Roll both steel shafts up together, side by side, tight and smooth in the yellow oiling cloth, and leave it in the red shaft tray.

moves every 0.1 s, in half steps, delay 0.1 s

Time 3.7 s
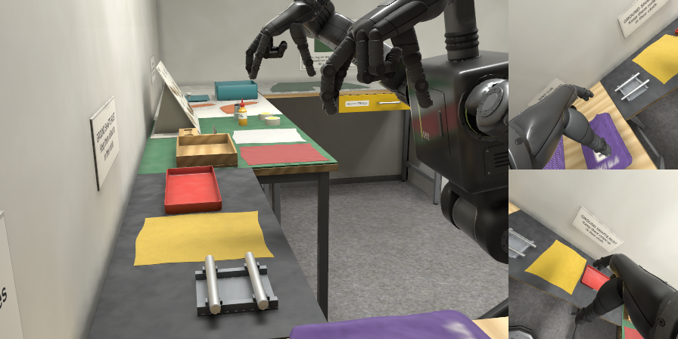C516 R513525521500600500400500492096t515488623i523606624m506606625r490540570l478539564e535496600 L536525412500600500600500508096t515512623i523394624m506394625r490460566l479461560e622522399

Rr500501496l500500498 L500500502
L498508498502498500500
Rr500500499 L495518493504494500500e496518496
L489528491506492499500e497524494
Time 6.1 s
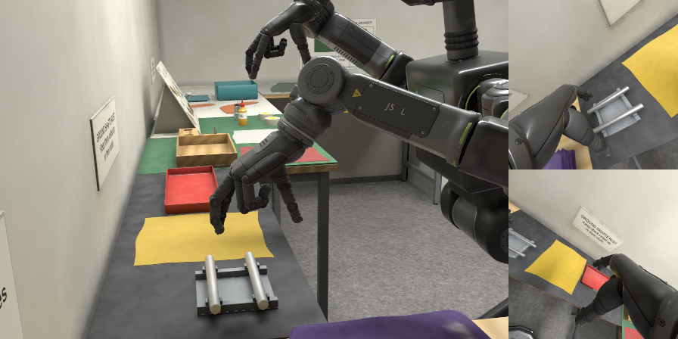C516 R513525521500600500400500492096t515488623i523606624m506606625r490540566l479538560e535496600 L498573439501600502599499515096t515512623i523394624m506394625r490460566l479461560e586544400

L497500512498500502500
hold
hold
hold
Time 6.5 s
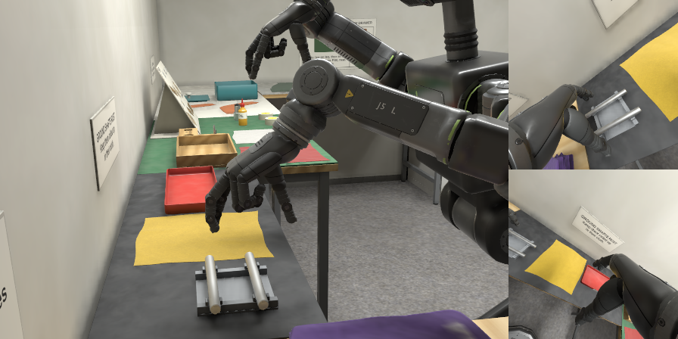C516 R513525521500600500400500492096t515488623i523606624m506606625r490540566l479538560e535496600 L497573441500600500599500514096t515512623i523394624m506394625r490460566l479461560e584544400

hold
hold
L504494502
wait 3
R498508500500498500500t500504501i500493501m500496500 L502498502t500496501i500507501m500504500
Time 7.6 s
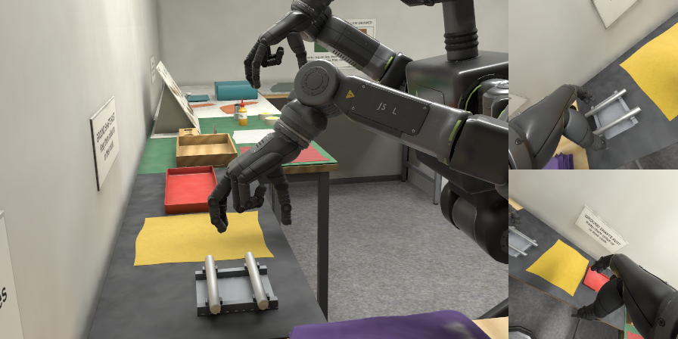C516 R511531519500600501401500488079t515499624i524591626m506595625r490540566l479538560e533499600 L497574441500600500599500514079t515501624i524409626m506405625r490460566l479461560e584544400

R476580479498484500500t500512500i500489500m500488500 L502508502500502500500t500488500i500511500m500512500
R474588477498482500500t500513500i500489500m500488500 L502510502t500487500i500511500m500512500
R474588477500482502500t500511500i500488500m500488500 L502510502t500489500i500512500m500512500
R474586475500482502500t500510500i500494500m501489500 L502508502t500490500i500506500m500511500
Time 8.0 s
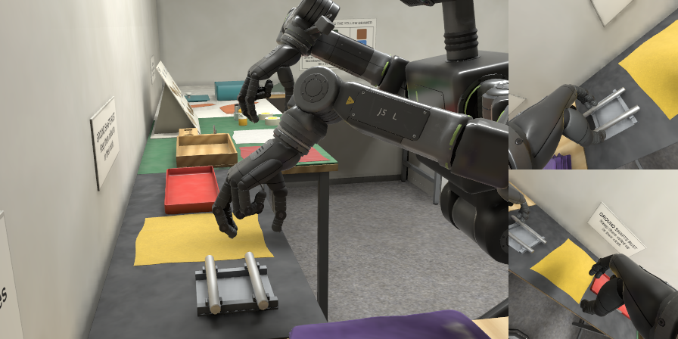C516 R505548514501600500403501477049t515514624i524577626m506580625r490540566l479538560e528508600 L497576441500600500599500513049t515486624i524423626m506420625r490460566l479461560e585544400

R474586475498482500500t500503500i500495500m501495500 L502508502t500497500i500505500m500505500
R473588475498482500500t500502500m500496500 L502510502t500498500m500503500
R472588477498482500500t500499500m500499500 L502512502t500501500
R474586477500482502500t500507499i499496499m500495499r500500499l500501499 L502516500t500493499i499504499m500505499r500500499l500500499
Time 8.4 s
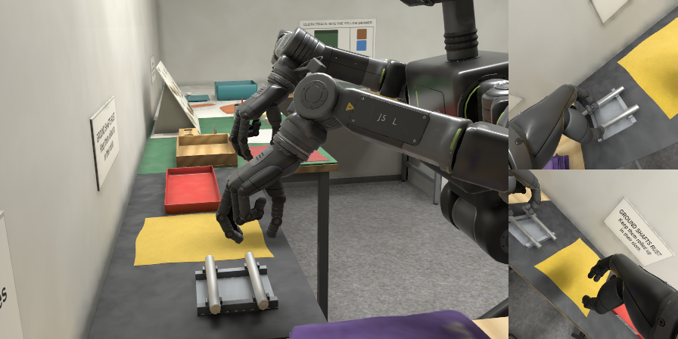C516 R499566509501600500407501464035t515520624i524570626m506571625r490540566l479538560e524519598 L497579441500600500599500513035t515480624i524430626m506429625r490460566l479461560e585545400

R476584479500484502500t500502500i500500499m500499500r499500500l500501500 L502522500t500498500i500500499m500501500r499500500l500501500
R482582482500488502500t500505499i500498499m500498499r500500499l500500499 L504528502t500495499i500502499m500502499
R485576488498490500500t500499500i500502500m500502500r500500501l501500500 L502530502t500501500i500498500m500498500
R493564493 L502526502
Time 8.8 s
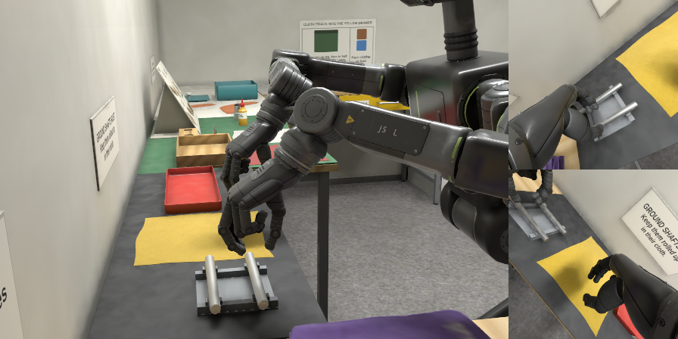C516 R494584504500600501411500455029t515525624i524568625m506569625r490540566l479539559e521530596 L497584441500600500599500513029t515475624i524432625m506431625r490460566l479461560e586546400

R496550500i500502501 L502520502i500498501
R500534500
R500520502 L502502502
R502510502 L502498502
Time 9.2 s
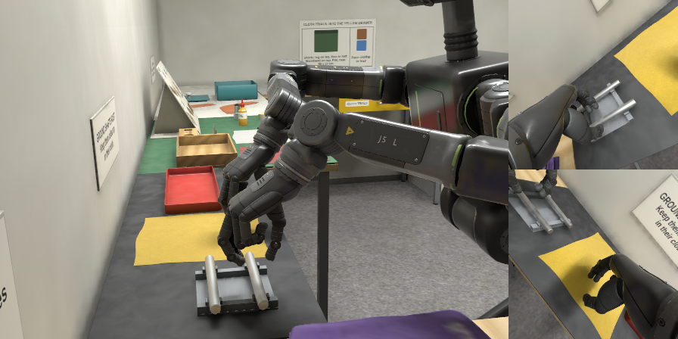C516 R493594503500600500412500453032t515523624i524571626m507570625r490540567l479539559e520536595 L497588441500600500599500513032t515477624i524430626m506429625r490460566l478461560e587548400

hold
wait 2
R502496502500498500500
R502500502 L502498502
R500514502 L502506502
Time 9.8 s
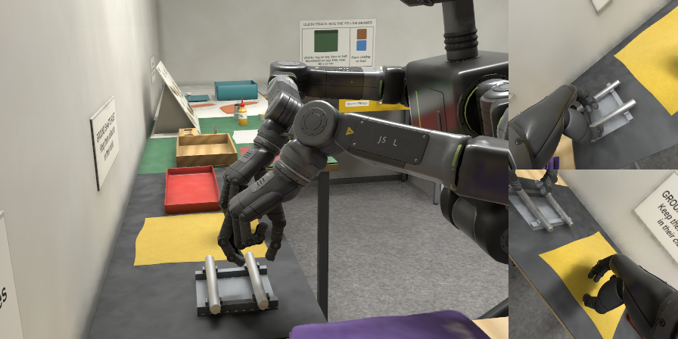C516 R493595504500600500412500453032t515523624i524570626m507570625r490540567l479539559e520537595 L497588441500600500599500513032t515477624i524430626m506429625r490460566l478461560e587548400

R500530502 L502516502
R502534500 L502530502
R504528500 L500538500
R508514503 L500536500
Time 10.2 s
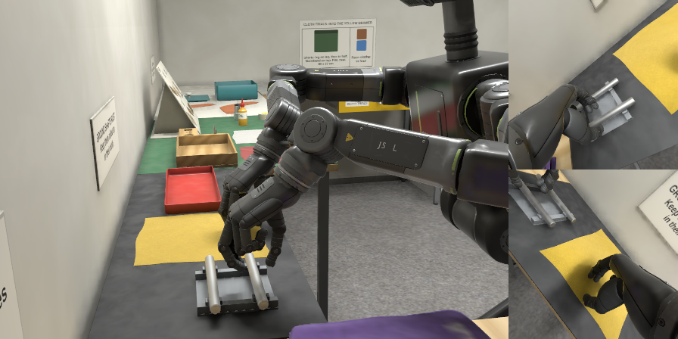C516 R493600503501600500412501452032t515523624i524570626m507570625r490540567l479539559e520540595 L497591441500600500599500513032t515477624i524430626m506429625r490460566l478461560e587549400

R515506506r500500499 L502524502t500498501i500504500m500502501
R523506507 Lt500496501i500506500m500504501
R530506505 Lt500495500i500506500m500505500
R532506505t500500501 L500498502t500494500i500506500m500506500
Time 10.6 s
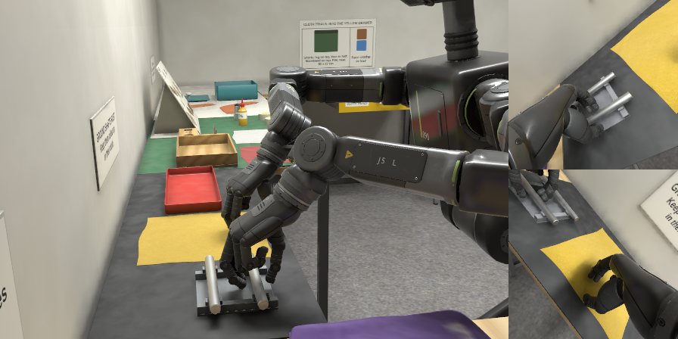C516 R495601504500600499412499453032t515523624i523571625m507570625r490540566l479539559e520541595 L497597441500600500599500513028t515475625i524433626m506431626r490460566l478461560e587550400

R532506505 Lt500494500i500506500m500506500
R523500507 Li500506500m500505500
R515494506 Lt500495500i500506500m500506500
R508478503t500497501i501499500 Lt500499500i500502500m500506500
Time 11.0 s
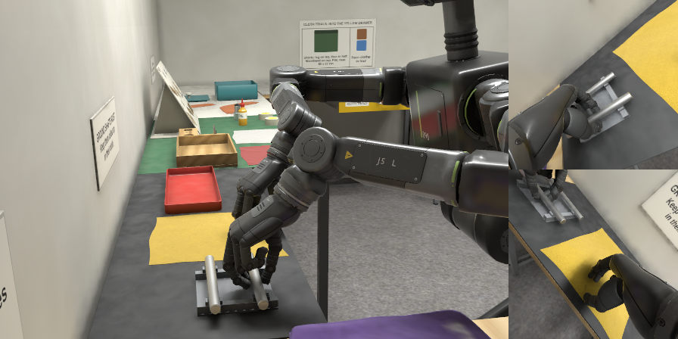C516 R500601504500600500412500453030t515525624i524571626m507570625r490540566l479539559e520541596 L497598441500600500599500513014t515469625i524440626m506439626r490460566l478461560e587550400

R504462500t500498500 Li500501499m500506499
R502466502i500500499 Lt500492498i499505498m500502498l500499500
R504486502t500500499i499500500 Lt501483495i499508497m500504497r500500497l501499498
Lt502477492i498511497m500507496
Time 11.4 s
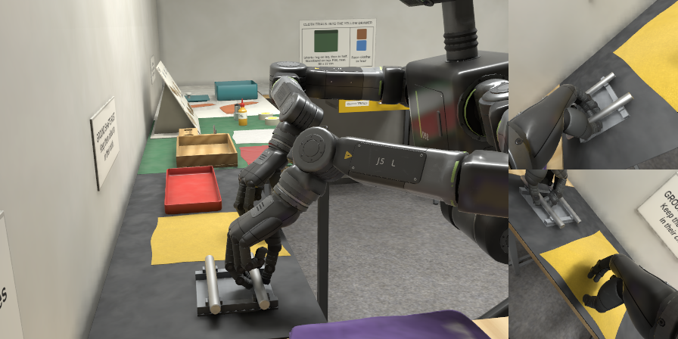C516 R501596504500600500412500453032t515523625i524570625m507570625r490540566l479539559e520538596 L497598441500600500599500513012t515469625i524442626m506442626r490460566l478461560e587550400

Lt502477492i498512496m500509496r500500497l501500497
Lr500500497
Lt502479492l501500498
Lr500500497l500500498
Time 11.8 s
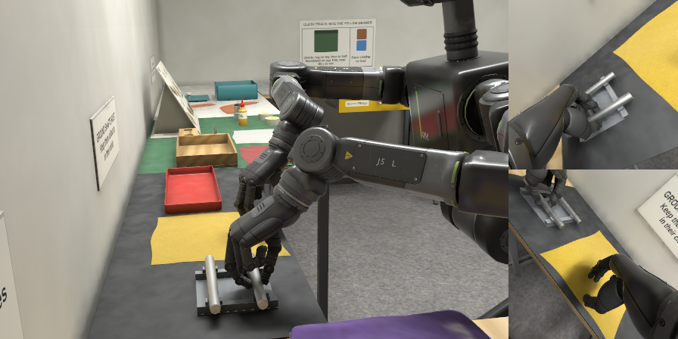C516 R501596504500600500412500453032t515523624i523570626m507570625r490540566l479539559e520538596 L497598441500600500599500513009t515467625i525442626m507442625r490460563l479461556e587550400

hold
L502494502m499509495r500499497l500500498
R502496504
L500494502r500499497l501499498
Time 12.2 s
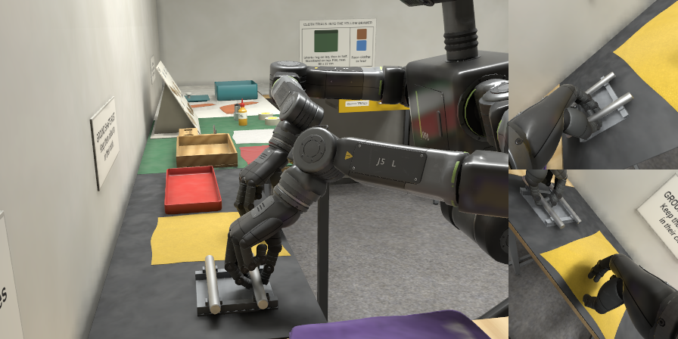C516 R501596504500600500412500453032t515523624i523570626m507570625r490540566l479539559e520538596 L497598441500600500599500513009t515467624i525442626m507442625r490460560l479460554e587550400

L500494502
hold
Lm499509496r500499499l500499499
hold
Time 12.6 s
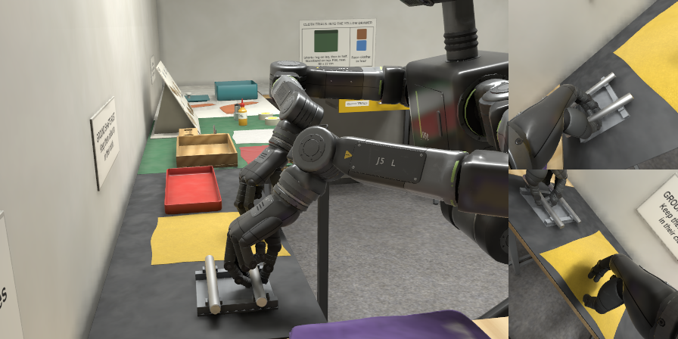C516 R501595505500600500412500452032t515523624i523570626m507570625r490540566l479539559e520537596 L497597441500600500599500513009t515467624i525442626m507442625r490459557l479460552e587550400

R501494508 L502494502
R500490518 L502490502t503479493r500499499l500499499
R496484536 L502480502
R492478555 L502470504
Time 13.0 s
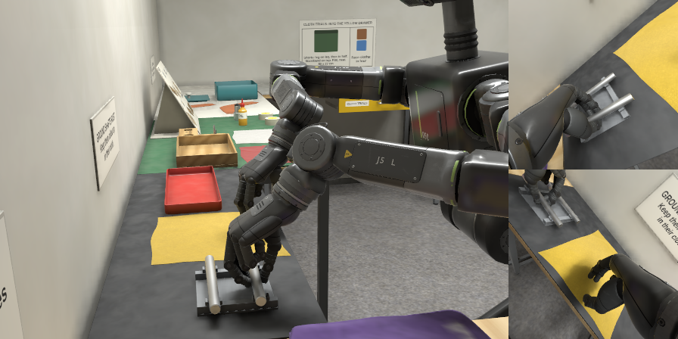C516 R501594507500600500412500452032t515523624i523570626m507570625r490540566l479539559e521537598 L497597441500600500599500513009t515467624i525442626m506442625r490458556l478458551e587550400

R488472575500502500500 L502462514
R484468591 L503460530
R481470603500504500500 L504466553e469492511
R479474606500506500500 L504474575500502500500e456494515
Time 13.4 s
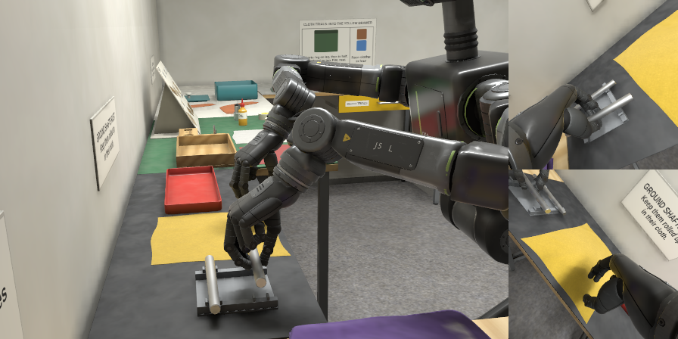C516 R498589522500600500412500453032t515523624i523570626m507570625r490540566l479539559e523534611 L497590445500600500599500513009t515467625i525442626m506442625r490457556l478458551e585549400

R477480606500510500500 L506486595
R477484606500510500500 L507496607
R477486600500510500500e544496573 L506500613500502500500
R480488588500510500500e542494561 L506502613
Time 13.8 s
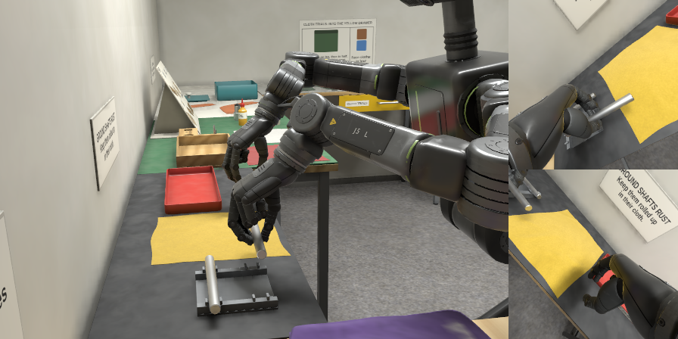C516 R493585544500600500409500459032t515523624i523570626m507570625r490540566l479539559e532533630 L498588464500600500599500512009t515467625i525442626m506442625r490457556l478458551e574550405

R485490569500508500500 L506504613500502500500
R489492547 L507508607
R495496528502502500500 L506512597e431510561
L505518587500502500500e441510558
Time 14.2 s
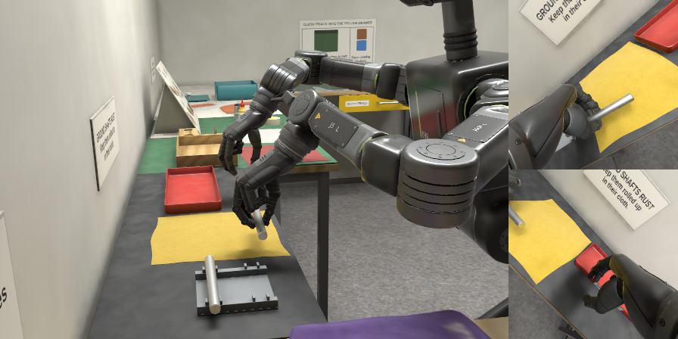C516 R490584557500600499407500463032t515523624i523570626m507570625r490540566l479539559e539533641 L499590487500600500599500511009t515467625i525442626m506442625r490457556l478458551e558553416

R502498502 L506520573e454512553
L506520559e463516546
L505514545e474514535
L503512530e483510524
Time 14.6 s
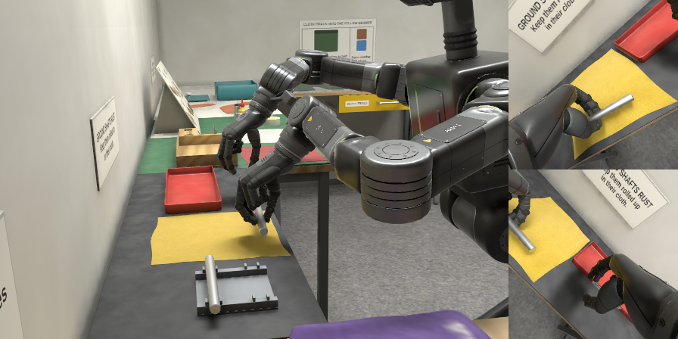C516 R489584558500600500407500464032t515523624i523570626m507570625r490540566l479539559e540532642 L499595501500600500599500510009t515467625i525442626m506442625r490457556l478458551e548555427

L502504516
L501500506
hold
L502496500
